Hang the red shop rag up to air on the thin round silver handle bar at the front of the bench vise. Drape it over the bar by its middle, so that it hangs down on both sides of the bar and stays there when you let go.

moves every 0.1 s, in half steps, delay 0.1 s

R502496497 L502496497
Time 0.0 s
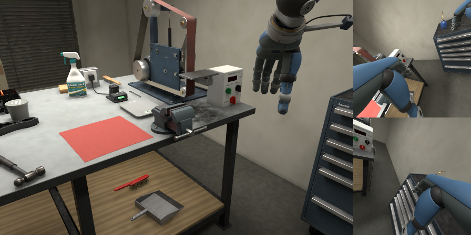C523 R705583479500600500515500599154t526483696i537667699m507668700r478668694e786458402 L573564440500600500485500401154t526517696i537333698m507332700r478331694e637424385

Li499500500m500503500
Li496500500m500531498r500517502
Li493500499m501570477r500566490
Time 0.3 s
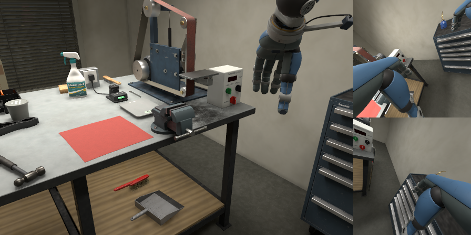C523 R705582479500600500515500599154t526483696i537667699m507668700r478668694e786458402 L573564440500600500485500401154t526517696i537333698m507334700r478332694e637424385

Li492500499m503586440r502594454
Li493500499m503563432r504581417
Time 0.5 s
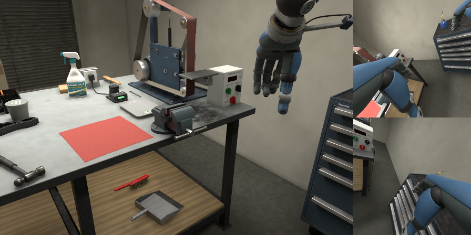C523 R705582479500600500515500599154t526483696i537667699m507668700r478668694e786458402 L573564440500600500485500401132t526517696i532334698m507385688r478376692e637424385

Lm503527451r504538425
Li499500500
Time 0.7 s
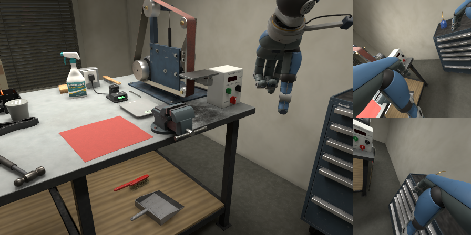C523 R705582479500600500515500599154t526483696i537667699m507668700r478668694e786458402 L573564440500600500485500401112t526518696i527333697m510427636r481434631e637424385

Lm500502490
Lm500500493
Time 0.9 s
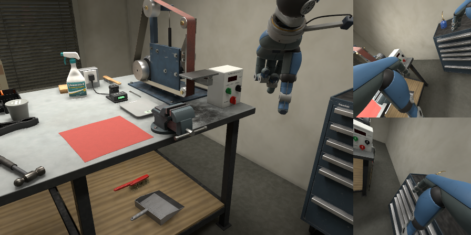C523 R705582479500600500515500599154t526483696i537667699m507668700r478668694e786458402 L573564440500600500485500401110t527518696i527333697m511430626r482435608e637424385

Lr500500499
Lm500500498
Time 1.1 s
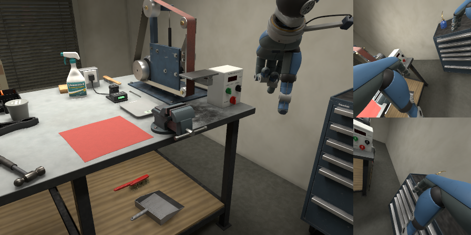C523 R705582479500600500515500599154t526483696i537667699m507668700r478668694e786458402 L573564440500600500485500401110t527518696i527333697m510430621r482436607e637424385

Lt500499500i500504501
L488500497501500503500t500491502i500517502
L468504498503502507500t500487502i500519502
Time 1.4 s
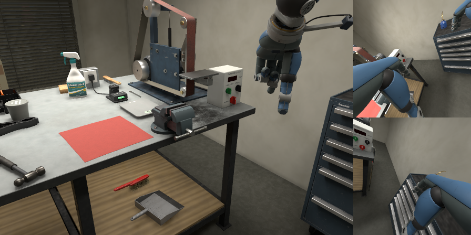C523 R705582479500600500515500599154t526483696i537667699m507668700r478668694e786458402 L573564440500600500485500401110t527518696i527334698m510430620r482435607e637424385

L442508498504502512500t500486502i499515501
L422512499505504515500t500491500i499512500
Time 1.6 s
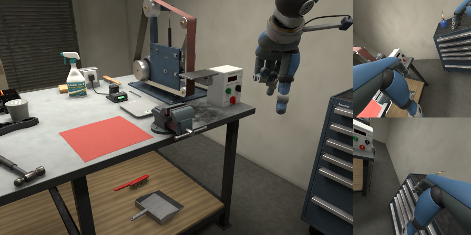C523 R705582479500600500515500599154t526483696i537667699m507668700r478668694e786458402 L571564440499600500485500401096t527511698i527349700m510430620r482436607e635424386

L406516498507504519500i500505500
L394518498507504522500i500504500
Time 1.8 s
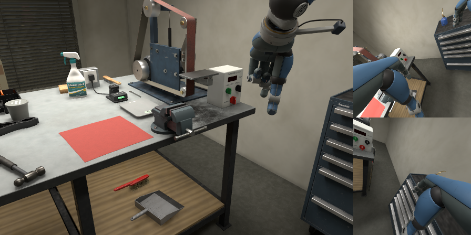C523 R705582479500600500515500599154t526483696i537667699m507668700r478668694e786458402 L563566440494600502484501401081t527501701i526358700m510430620r482436607e628426388

L387522498508504524500t500497498i500503500
L382520498507504526500t500490500
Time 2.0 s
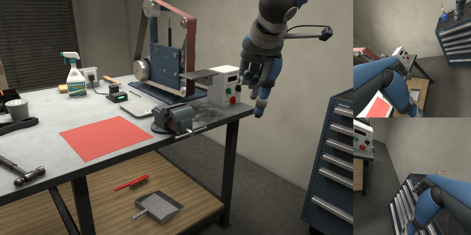C523 R704582479500600500515500599154t526483696i537667699m507668700r478668694e786458402 L556568440490599503482502402081t527501698i527358700m510430620r482436607e625426388

L381522499507504526500t500498500i500501500
L381522499507504526500t500490501i501510500m500500497r500500498
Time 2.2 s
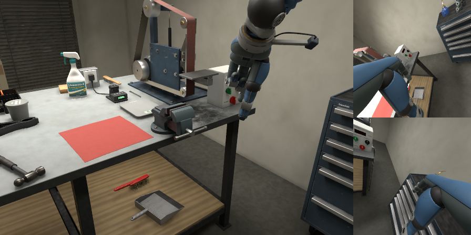C523 R705582479500600500515500599154t526483696i537667699m507668700r478668694e786458402 L545570441483598506481502402076t527497698i526361700m510430620r482436607e618428390

L381522499507504526500t500497500i500501500m501500500r499500500e413534513
L380522498509506527500i500499500m500500501r500500501e412536510
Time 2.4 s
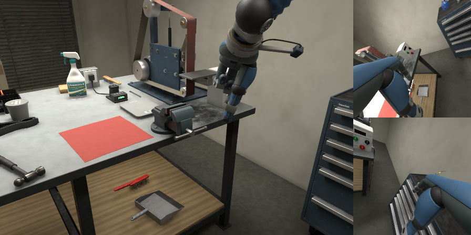C523 R705582479500600500515500599154t526483696i537667699m507668700r478668694e786458402 L535572441477597508479503402073t527495698i527362700m510430619r482435606e611430391

L381520499509506527500t500498499r500500501e412540510
L381520499509504527500
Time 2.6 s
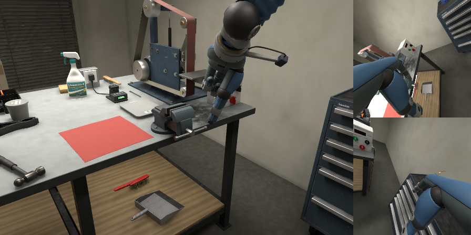C523 R705582479500600500515500599154t526483696i537667699m507668700r478668694e786458402 L524574441471595510477503403068t527491698i527364700m511430619r481436606e604433391

L381520499510504525500
L381522499509504527500
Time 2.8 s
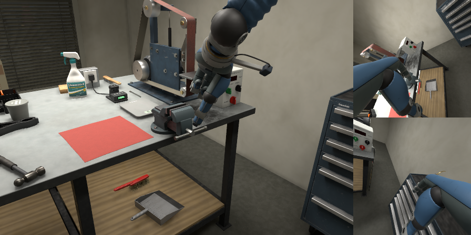C523 R705582479500600500515500599154t526483696i537667699m507668700r478668694e786458402 L513576442464593513475504403068t527490698i526362700m510430620r482435607e597436392

L380522498509504527500
L381522499509504527500
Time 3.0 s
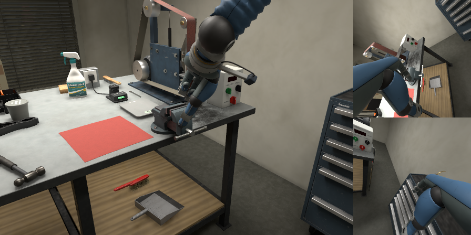C523 R705582479500600500515500599154t526483696i537667699m507668700r478668694e786458402 L503579442459590515473504404068t527489698i526362700m510430620r482435607e590440392

L381522499509504527500
L381522499509504527500
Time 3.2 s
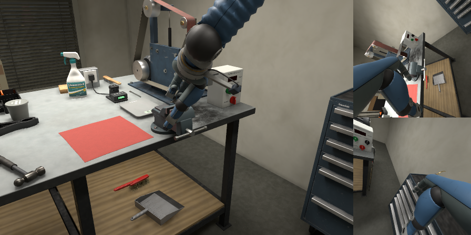C523 R705582479500600500515500599154t526483696i537667699m507668700r478668694e786458402 L492581442453586518472504404068t527489698i526362700m510430620r482435607e583444392

L381522499509504527500e415570495
L382522502509504527500
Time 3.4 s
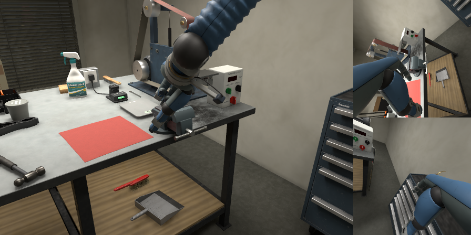C523 R705582479500600500515500599154t526483696i537667699m507668700r478668694e786458402 L481583443447583520470504405068t527489698i526362700m510430620r482435607e577449393

L386524507510504525500
L390526512510504525500
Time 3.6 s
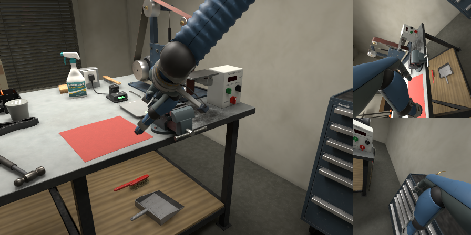C523 R705582479500600500515500599154t526483696i537667699m507668700r478668694e787458402 L471585443442578523468504405068t527489698i526362700m510430620r482435607e570454391

L398530522508504524500
L402532530507504526500
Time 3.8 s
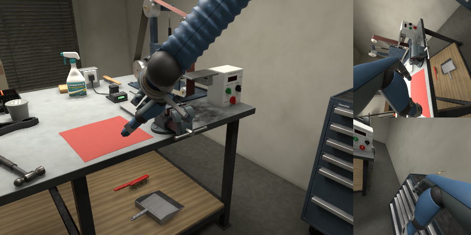C523 R705582479500600500515500599154t526483696i537667699m507668700r478668694e787458402 L461588444438574525466504406068t527489698i526362700m510430620r482435607e564460391

L408534538507504526500e432592494
L414534544510504525500
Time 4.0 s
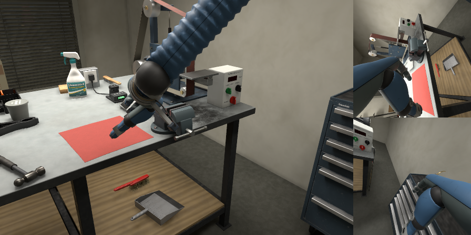C523 R705582479500600500515500599154t526483696i537667699m507668700r478668694e787458402 L452591447434570527465503406068t527489698i526362700m510430620r482436607e558467391

L420534546509504523500
R502498497 L427530543509504520500
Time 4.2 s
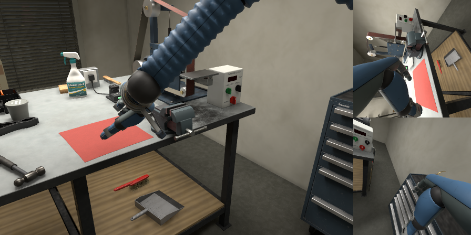C523 R705582479500600500515500599154t526483696i537667699m507668700r478668694e787458402 L443594451430565529463502407068t527489698i526362700m510430620r482436607e553474390

L437526538507504519500
L446522532508504517500
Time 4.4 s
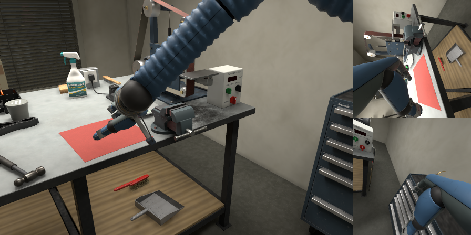C523 R705582479500600500515500599154t526483696i537667699m507668700r478668694e787458402 L436597455427560531462502407068t527489698i526362700m510430620r482436607e549481389

L464514522
L481504511505502508500
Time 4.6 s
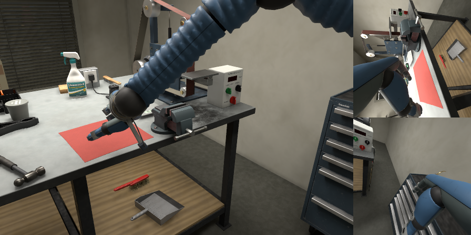C523 R704583479500600500515500599154t526483696i537667699m507668700r478668694e787458402 L431600458424557533461501408068t527489698i526362700m510430620r482436607e546487388

hold
L504492500
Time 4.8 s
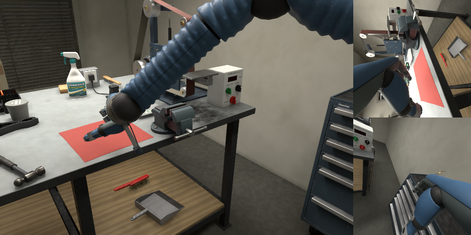C523 R704583479500600500515500599154t526483696i537667699m507668700r478668694e787458402 L428601460423554534461501408068t527489698i526362700m510430620r482436607e544490388

L507494500502500501500
hold
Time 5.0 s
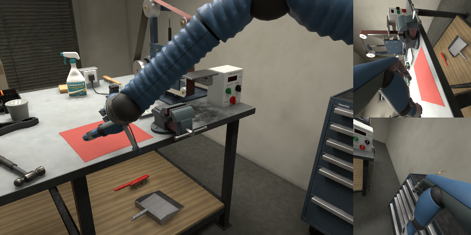C523 R705582479500600500515500599154t526483696i537667699m507668700r478668694e787458402 L428601460423554534460501408068t527489698i526362700m510430620r482436607e544490387

L503496499
L501500498
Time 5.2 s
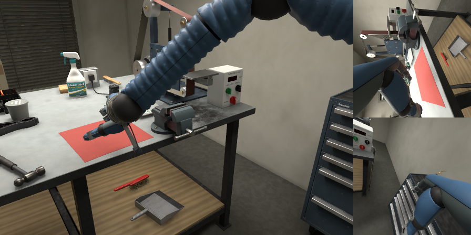C523 R705583479500600500515500599154t526483696i537667699m507668700r478668694e787458402 L428601460423553534460502408068t527489698i526362700m510430620r482436607e544490388

L497510501
L494526506
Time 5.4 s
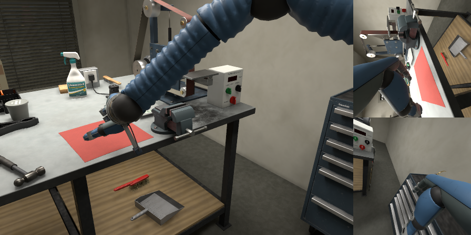C523 R705583479500600500515500599154t526483696i537667699m507668700r478668694e787458402 L428601460423553534460502408068t527489698i526362700m510430620r482436607e544491387

L489540510
L487550513e470574483
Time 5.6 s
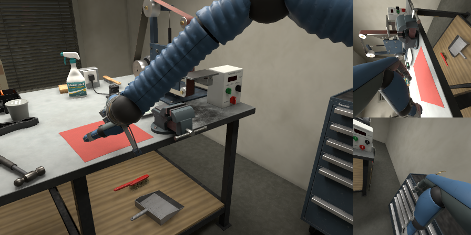C523 R705583479500600500515500599154t526483696i537667699m507668700r478668694e787458402 L427603461423553534460502408068t527489698i526362700m510430620r482436607e543493387

L485556512e468582477
L485556512
